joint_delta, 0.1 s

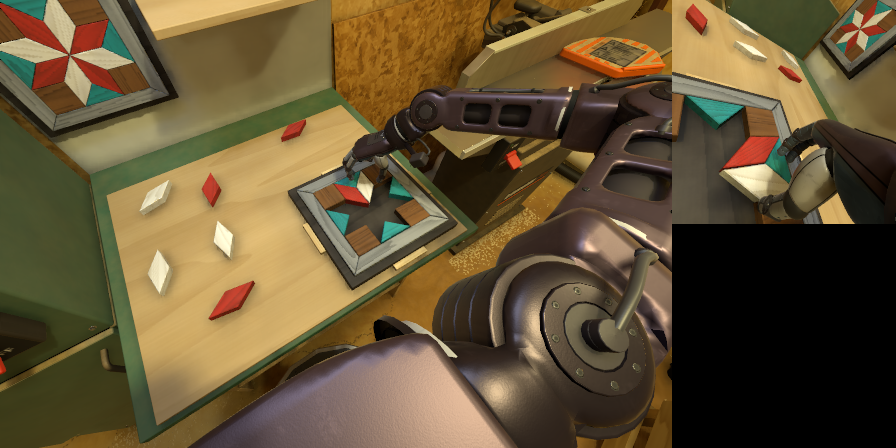R joints 101 84 -119 109 104 -39 -31, 423 -311 64, 0 0 -100, 70 71 0, 48, tips 13 9 105, 20 69 106, 5 69 105, -8 34 50, -18 34 46. Torso joints 557. Base. Head -32 58. Camera 108 -39 523, 45 -28 -85, -53 -85 0

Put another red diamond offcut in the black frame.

R506474508506482497546501t500500500i500500500m500501500r499500502l501499502 B500500500
